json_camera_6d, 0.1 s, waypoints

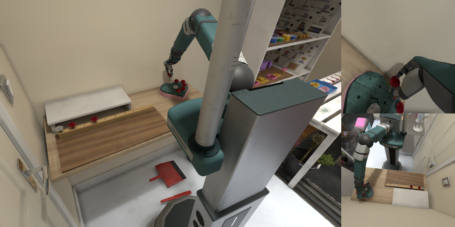R -6 -282 1329, 8 75 66, -45 -57 69, 18, tips 15 24 124, 15 69 125, 7 44 69. Base. Camera 734, 6 -79 -61
{"arm": {"position": [-0.006, -0.282, 1.329], "rotation": [-0.891, 0.352, -0.286, -0.446, -0.567, 0.693], "gripper": 0.018, "thumb": [0.015, 0.024, 0.124], "index": [0.015, 0.069, 0.125], "middle": [0.007, 0.044, 0.069]}, "base": [0.000, 0.000, 0.000]}

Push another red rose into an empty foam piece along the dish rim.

{"arm": {"position": [-0.004, -0.266, 1.347], "rotation": [-0.892, 0.353, -0.284, -0.445, -0.572, 0.689], "gripper": 0.014, "thumb": [0.015, 0.026, 0.123], "index": [0.015, 0.067, 0.125], "middle": [0.007, 0.044, 0.069]}, "base": [0.000, 0.000, 0.000]}
